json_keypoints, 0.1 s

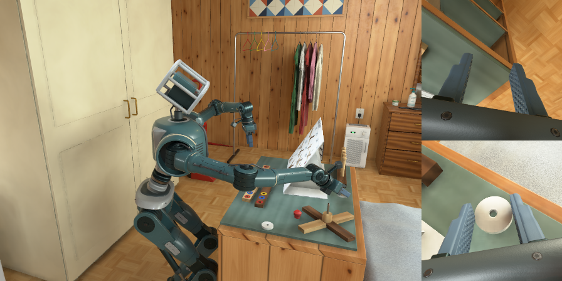R 749 -192 899, 72 38 -58, 47 -88 1, 42. L 387 272 959, 14 5 -99, -16 99 2, 44. Base. Camera 245 -1465 1544, -4 95 -31, 100 4 -1
{"right": {"points": [662.4, -236.8, 968.4, 734.7, -164.1, 898.7, 763.8, -219.4, 899.2]}, "left": {"points": [370.3, 266.1, 1077.6, 381.6, 303.4, 959.6, 392.1, 240.0, 958.1]}, "base": [0.0, 0.0, 0.000]}

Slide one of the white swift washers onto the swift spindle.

{"right": {"points": [652.6, -267.6, 992.8, 725.1, -196.8, 923.4, 750.7, -242.6, 923.3]}, "left": {"points": [370.2, 266.0, 1077.7, 381.5, 303.4, 959.7, 392.0, 239.9, 958.2]}, "base": [-0.1, -0.2, 0.000]}
